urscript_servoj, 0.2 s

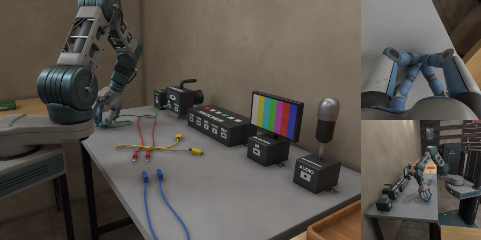R joints 48 -64 31 111 -36 37 -33, 451 131 23, -21 42 -88, 35 88 33, 10, tips 0 -17 156, 12 0 155, 0 12 154, -16 0 156. Torso joints 530. Base. Camera -237 -788 391, 76 57 -31, 60 -80 0
servoj([0.8299, -1.1172, 0.5439, 1.9399, -0.6196, 0.6535, -0.5796])
rq_move(240)
set_thumb([0.000, -0.017, 0.156])
set_index([0.012, 0.000, 0.155])
set_middle([0.000, 0.012, 0.154])
set_ring([-0.016, 0.000, 0.156])
set_torso([0.530])
set_base([0.000, 0.000, 0.0000])

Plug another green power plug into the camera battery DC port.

servoj([0.8163, -1.1378, 0.5153, 1.9889, -0.5800, 0.5484, -0.4403])
rq_move(246)
set_thumb([0.000, -0.014, 0.155])
set_index([0.011, 0.000, 0.154])
set_middle([0.000, 0.011, 0.154])
set_ring([-0.011, 0.000, 0.154])
set_base([0.000, 0.000, 0.0003])
